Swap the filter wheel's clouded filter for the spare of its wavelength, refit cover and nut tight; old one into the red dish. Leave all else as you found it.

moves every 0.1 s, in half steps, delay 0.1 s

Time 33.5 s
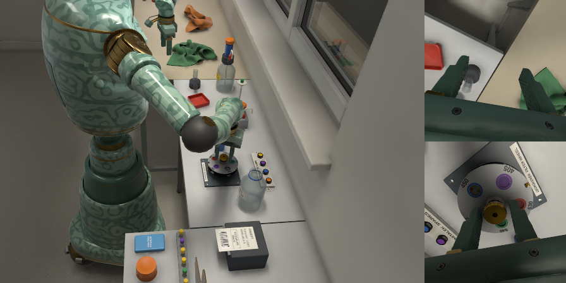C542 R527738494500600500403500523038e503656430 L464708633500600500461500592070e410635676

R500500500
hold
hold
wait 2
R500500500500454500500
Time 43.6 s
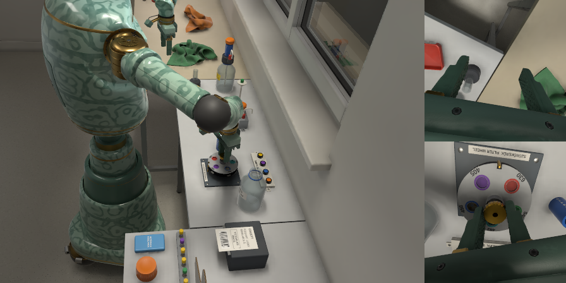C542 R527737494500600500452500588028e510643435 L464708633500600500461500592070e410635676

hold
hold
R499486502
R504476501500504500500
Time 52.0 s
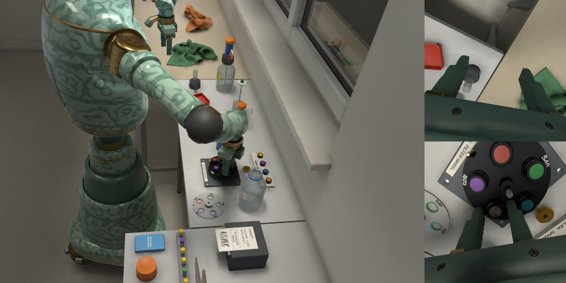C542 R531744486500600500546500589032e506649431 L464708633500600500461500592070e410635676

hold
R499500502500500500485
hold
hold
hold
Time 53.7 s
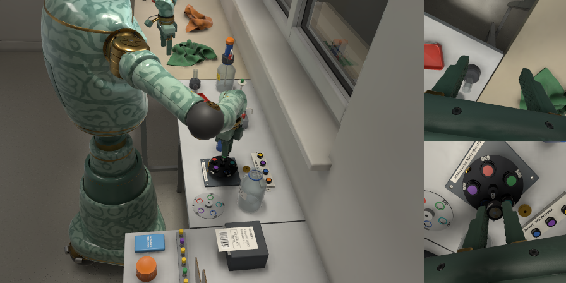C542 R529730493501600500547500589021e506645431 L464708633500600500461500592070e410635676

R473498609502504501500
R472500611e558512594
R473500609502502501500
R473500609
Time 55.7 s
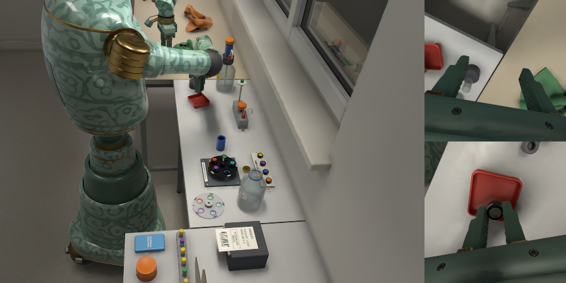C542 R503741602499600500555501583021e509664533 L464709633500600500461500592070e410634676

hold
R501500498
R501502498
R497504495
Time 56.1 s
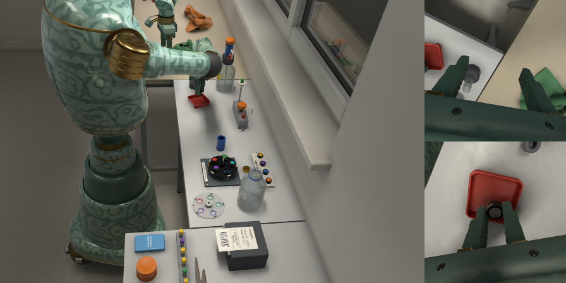C542 R503742602500600500556500583021e509665533 L464708633500600500461500592070e410634676

R494510495
R495524496
R497536497
R498536499
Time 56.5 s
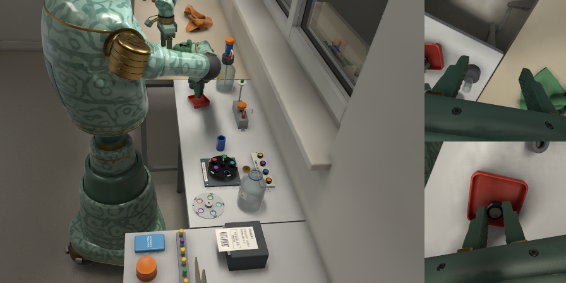C542 R503746601500600500555500583021e508667533 L464708633500600500461500592070e410634676

R500532500
R500522500
R498514499
hold
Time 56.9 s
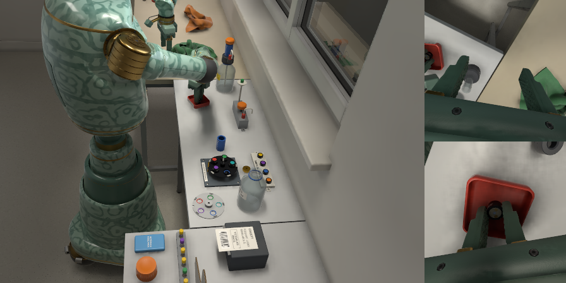C542 R503752601500600500555500583021e505671533 L464708633500600500461500592070e410634676

hold
hold
R500504500500500500510
hold
hold
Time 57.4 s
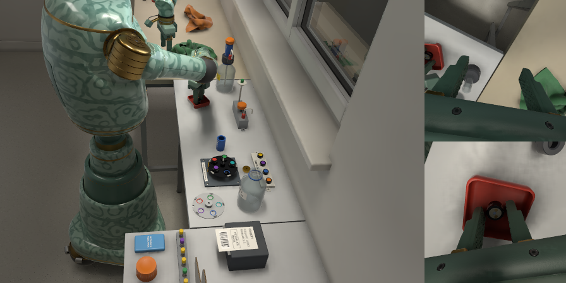C542 R503753601500600500555500583031e505671534 L464708633500600500461500592070e410634676

hold
R500478497
R501444496498498499500
R513428479498494499500
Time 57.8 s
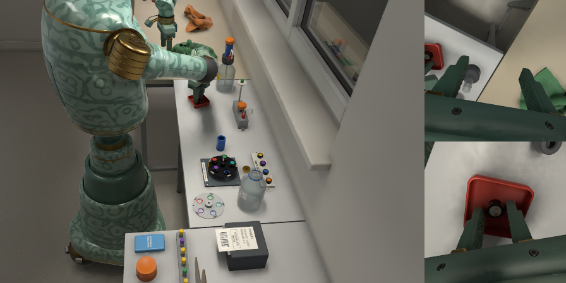C542 R503750601500600500555500583031e506670533 L464708633500600500461500592070e410635676

R532436448498488499500e558462447
R547458422497484497500e560472425
R555480407498484496500
R558494404498484496500
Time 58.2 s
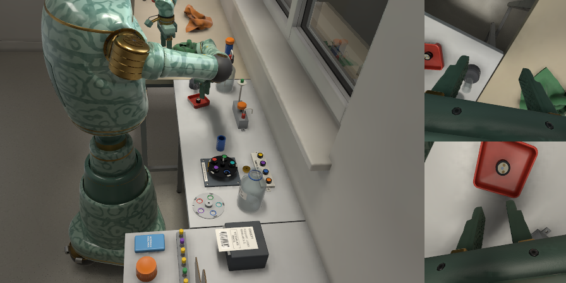C542 R510738589502600499547500588031e517662523 L464708633500600500461500592070e410635676

R559498403495482496500
R559500403495482496500
R559500403498484496500
R559500403498484496500
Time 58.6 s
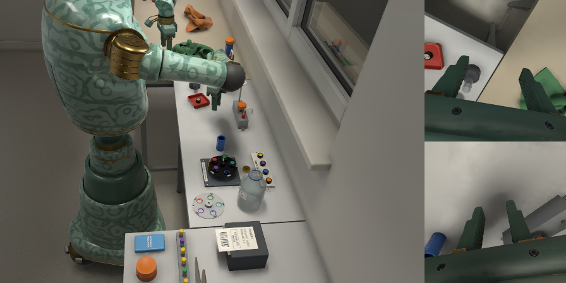C542 R521738570505600498537500593031e526657504 L464708633500600500461500592070e410635676

R559500403495484496500
R558500404495484496500
R558498407498484496500e500484415
R559498406498484496500e495488415
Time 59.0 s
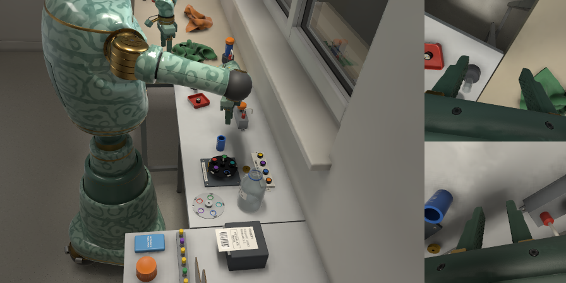C542 R536738547509600498524500597031e529653484 L464708633500600500461500592070e410635676

R559500403498484496500
R558500404498484496500
R558498407500484494500
R558498407500484494500
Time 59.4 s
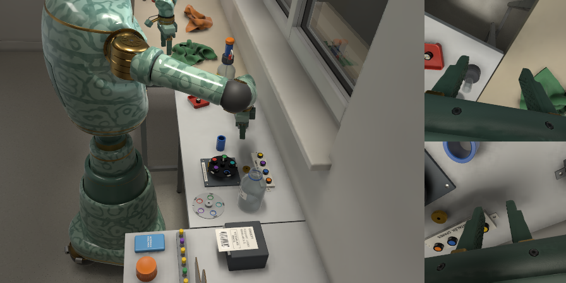C542 R548738526512599499511500599031e526650466 L464708633500600500461500592070e410635676

R558498404500484494500
R559498406500484494500
R559500406498484496500
R550516419498486496500
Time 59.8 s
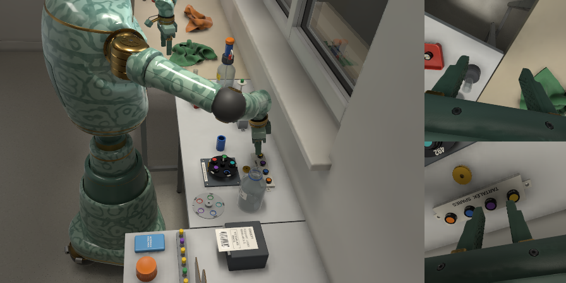C542 R561738505516599501499499600031e521647452 L464708633500600500461500592070e410635676

R535540443498490496500
R519542469500494497500
R506522490
hold
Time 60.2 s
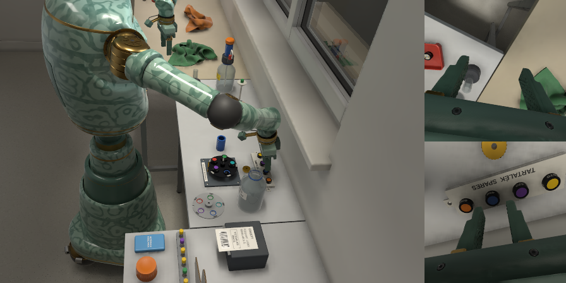C542 R568745494517599502492500600031e519650448 L464708633500600500461500592070e410635676

hold
hold
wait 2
R500498503
hold
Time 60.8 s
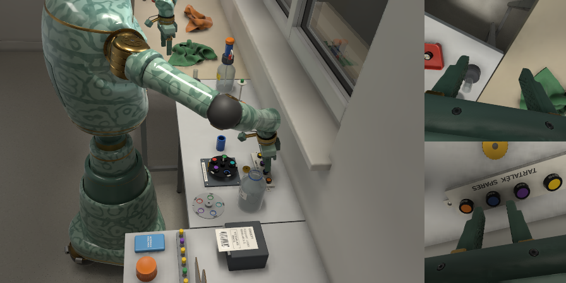C542 R568745494517598502492500600031e519650447 L464708633500600500461500592070e410635676

hold
hold
R501516496
R501532493
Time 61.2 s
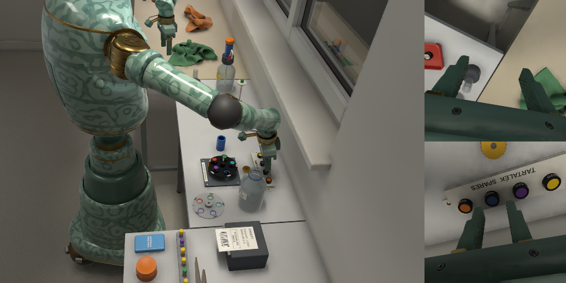C542 R568745494518598502492500600031e519650448 L464708633500600500461500592070e410635676

R498532496
R498524499
R500514500
R500506500
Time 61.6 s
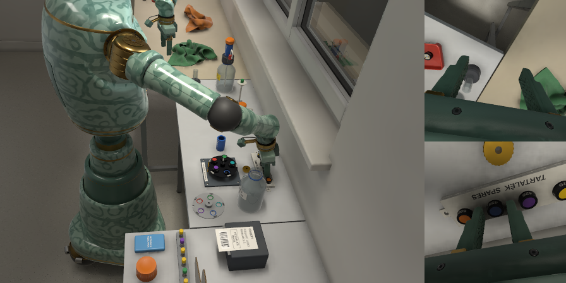C542 R568751493517598502492500600031e519654450 L464708633500600500461500592070e410635676

hold
hold
R498500499500500500486
hold
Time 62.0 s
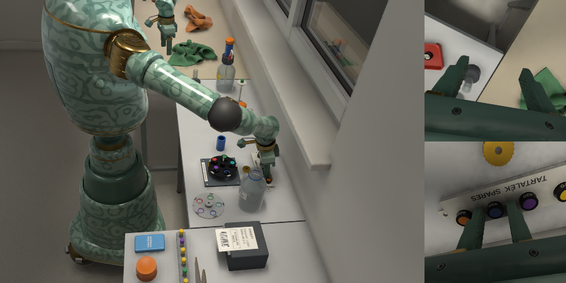C542 R568752494517598502492500600026e519654450 L464708633500600500461500592070e410635676

hold
hold
R500500500500500500495
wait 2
R497470500500504500500
R494442498500510500500
R480422496500518500500
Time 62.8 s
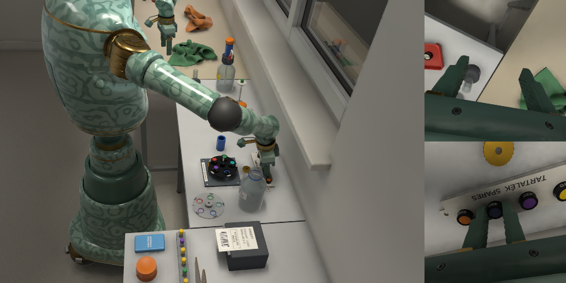C542 R568750494517598501493500600021e519653449 L464709633500600500461500592070e410635676

R461420493500526500500
R438436486499530502500
R418458481499530502500
R408478480500530500500
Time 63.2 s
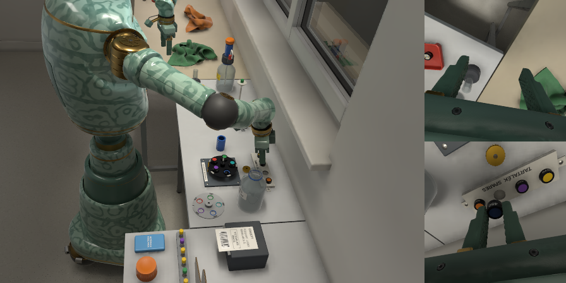C542 R560734492518598498511500599021e514645440 L464708633500600500461500592070e410635676

R404494479502530501500
R402512478500530503500
R411526480499530502500
R442540487500526500500
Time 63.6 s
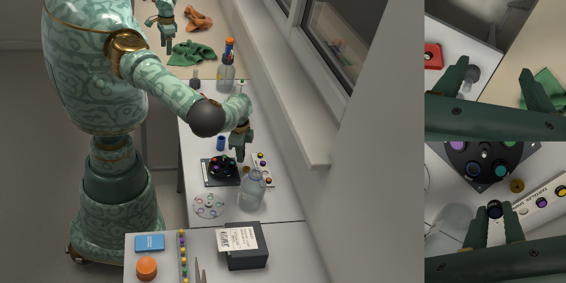C542 R539732488517598494533500594021e506644431 L464708633500600500461500592070e410635676

R471546493502518501500
R489532498
R497510500500502500500
hold
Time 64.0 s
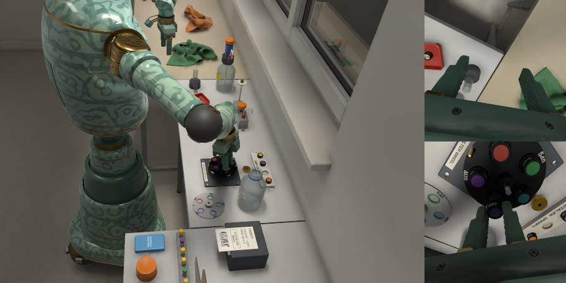C542 R531740486515599492546500589021e506648431 L464708633500600500461500592070e410635676

hold
R500504500
R501510498e506498505
R501514498
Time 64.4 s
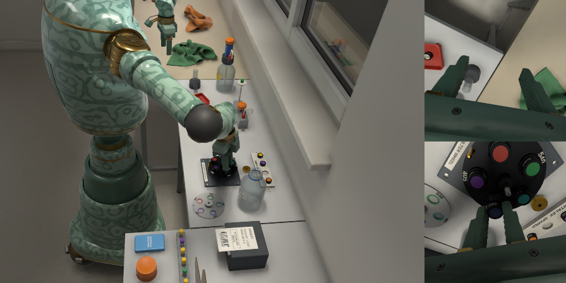C542 R531740486516598492546500589021e506648431 L464708633500600500461500592070e410635676

R500512500
R497512500
R500510500
R500506500
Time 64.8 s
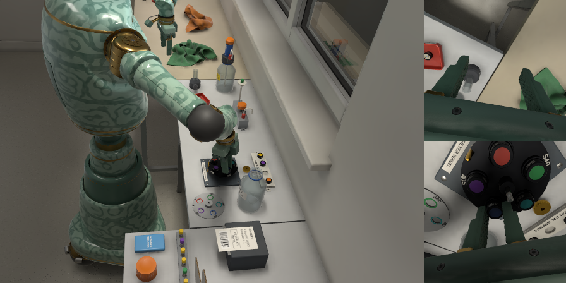C542 R531743486516598492546500589021e507648432 L464708633500600500461500592070e410635676

R500502500
hold
hold
R500500500500500500510
hold
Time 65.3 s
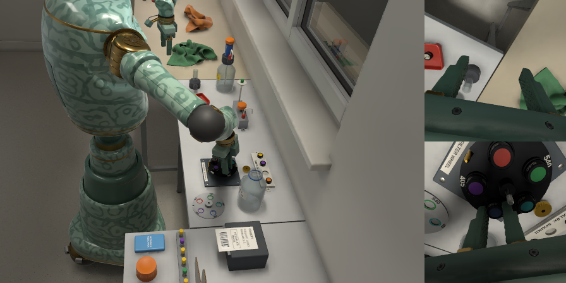C542 R531744486516598492546500589021e507649432 L464708633500600500461500592070e410635676

hold
hold
R497482497500498500500
R494450492500494503500
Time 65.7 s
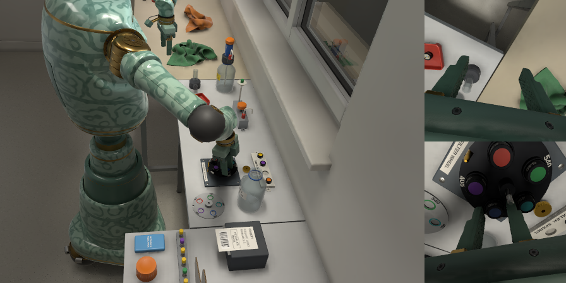C542 R531744486516598492546500589031e507649432 L464708633500600500461500592070e410635676

R484440470502486504505
R469454438502476507500
R461476415502468510504
R456492405504466511500
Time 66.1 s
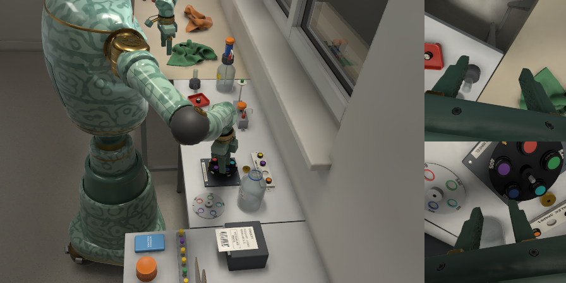C542 R526733476512599495533500594040e497644423 L464708633500600500461500592070e410635676

R456510408502466510504
R456530414501464511500
R466550433498464511500
R480566459499466510500
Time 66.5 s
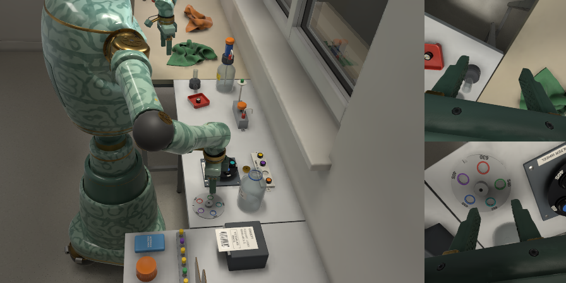C542 R517738457505600500507500600044e477641413 L464708633500600500461500592070e410635676

R492556482501474508500
R497526495499488504500
hold
hold
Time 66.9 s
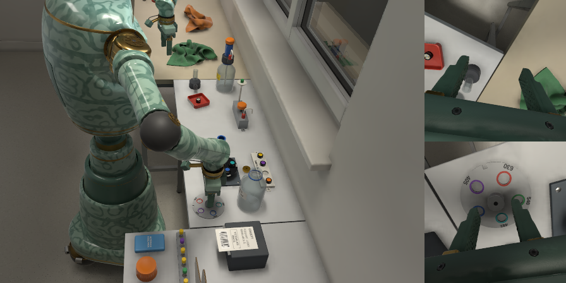C542 R515747454500600500492500600044e480642414 L464708633500600500461500592070e410635676

hold
R502516501500500500496
R500532503
R499530502
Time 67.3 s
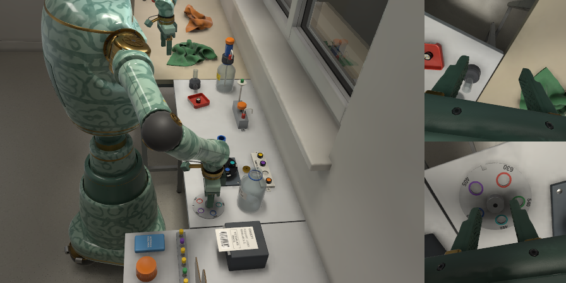C542 R515749454500600500492500600040e482642414 L464708633500600500461500592070e410635676

R500522500
R500514500
hold
hold
